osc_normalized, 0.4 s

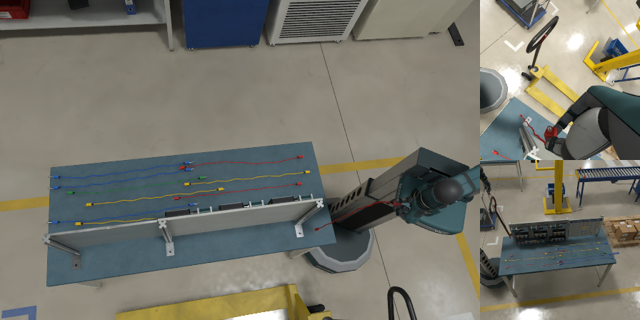R 282 -258 1633, -46 -34 -82, 79 27 -55, 1, tips 16 35 123, 16 57 125, 7 45 63. Base. Camera 847 -782 2802, -38 -4 -92, -38 92 11

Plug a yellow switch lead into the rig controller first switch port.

[0.000, 0.000, 0.000, 0.000, 0.000, 0.000, 1.00, 0.000, 0.000, 0.000, 0.000, 0.000, 0.000, 0.000, 0.000, 0.000, 0.000, 0.000, 0.000]
